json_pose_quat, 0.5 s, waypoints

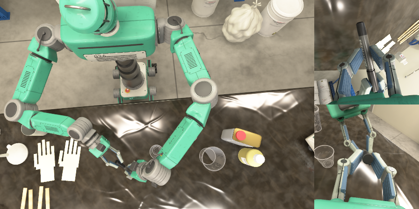R 614 1 219, 70 62 -36, 67 -75 2, 17. L 652 40 182, 6 -59 -80, 83 -42 37, 15. Base. Camera 516 176 1042, -17 1 -98, 7 100 0
{"right": {"position": [0.614, 0.001, 0.219], "rotation": [0.195, -0.767, -0.299, -0.533], "gripper": 0.017}, "left": {"position": [0.652, 0.040, 0.182], "rotation": [0.289, 0.833, 0.456, -0.121], "gripper": 0.015}, "base": [0.000, 0.000, 0.000]}

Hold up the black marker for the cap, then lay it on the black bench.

{"right": {"position": [0.609, -0.004, 0.223], "rotation": [0.192, -0.771, -0.297, -0.529], "gripper": 0.000}, "left": {"position": [0.649, 0.035, 0.185], "rotation": [0.292, 0.833, 0.452, -0.126], "gripper": 0.000}, "base": [0.000, -0.001, 0.000]}
